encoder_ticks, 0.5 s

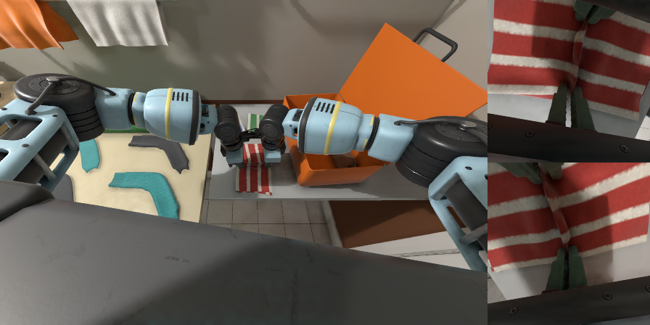R joints 107 11 -103 81 82 -75 -29, 514 -25 795, 1 -2 -100, 98 18 1, 4. L joints 110 26 -108 96 83 -61 -8, 496 74 796, 4 -16 -99, -98 -18 -1, 8. Torso joints 414. Base. Head 9 57. Camera 178 11 1307, 54 9 -84, 16 -99 0
3265,2179,879,2966,2985,1189,1718,4,3303,2345,822,3139,2998,1355,1954,8,414,0,0,2048,2152,2699

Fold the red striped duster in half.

3263,2177,875,2965,2983,1189,1719,0,3303,2345,823,3140,2997,1354,1955,6,414,0,0,2048,2152,2698
